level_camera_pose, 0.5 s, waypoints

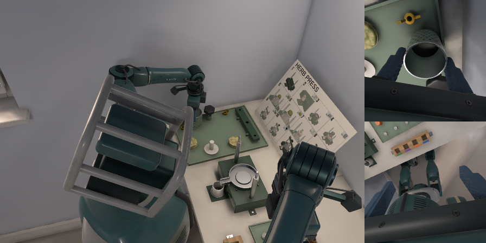R 188 639 315, 0 100 0, 6 0 -100, 110. L 44 1076 1071, 1 100 0, 19 0 98, 65. Base. Camera 1151, -1 73 69, 100 1 0
R547660329500600500506500400110 L511769518501600500519500598065 B500500500

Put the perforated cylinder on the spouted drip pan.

L512749516501600500520499598054
